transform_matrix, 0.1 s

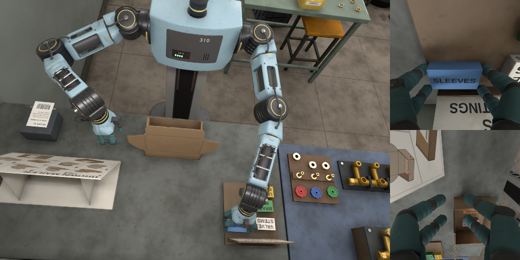R 432 -251 184, -2 18 -98, -100 0 2, 26, tips 18 -21 131, 19 21 131, -19 21 131, -19 -21 131. L 692 225 31, 29 0 -96, 0 100 0, 73, tips 19 44 131, 19 -45 132, -19 -45 131, -19 44 131. Base. Camera 832 -50 1062, -45 9 -89, -4 99 12
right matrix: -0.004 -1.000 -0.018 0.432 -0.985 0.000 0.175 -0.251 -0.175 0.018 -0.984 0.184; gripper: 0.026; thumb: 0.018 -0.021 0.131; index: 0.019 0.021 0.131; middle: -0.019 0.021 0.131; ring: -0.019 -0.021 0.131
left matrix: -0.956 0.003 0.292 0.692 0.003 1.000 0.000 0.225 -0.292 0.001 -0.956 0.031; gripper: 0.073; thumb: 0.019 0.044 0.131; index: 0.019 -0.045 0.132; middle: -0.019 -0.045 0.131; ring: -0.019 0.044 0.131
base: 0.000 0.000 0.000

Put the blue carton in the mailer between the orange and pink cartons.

right matrix: -0.004 -1.000 -0.019 0.432 -0.984 0.001 0.176 -0.251 -0.176 0.019 -0.984 0.184; index: 0.019 0.022 0.130; middle: -0.019 0.022 0.131
left matrix: -0.956 0.003 0.292 0.692 0.003 1.000 -0.001 0.225 -0.292 0.000 -0.956 0.031; gripper: 0.056; thumb: 0.019 0.033 0.131; index: 0.019 -0.032 0.131; middle: -0.019 -0.031 0.131; ring: -0.019 0.031 0.131
